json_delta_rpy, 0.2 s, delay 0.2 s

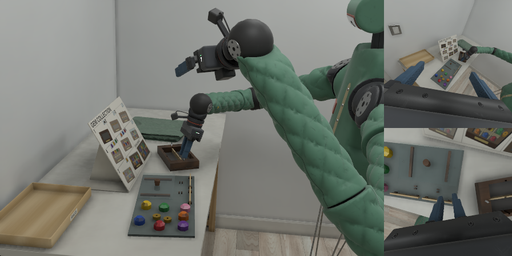R 690 -147 116, 28 15 -95, 46 -89 0, 21. L 572 468 568, 50 -76 -41, -83 -56 2, 110. Base. Camera 477 1511 758, 10 -95 -30, -99 -12 3

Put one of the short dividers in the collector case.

{"right": {"position": {"x": -6.1, "y": 19.4, "z": -0.6}, "rotation": {"roll": 0.3, "pitch": 0.0, "yaw": 8.4}}}
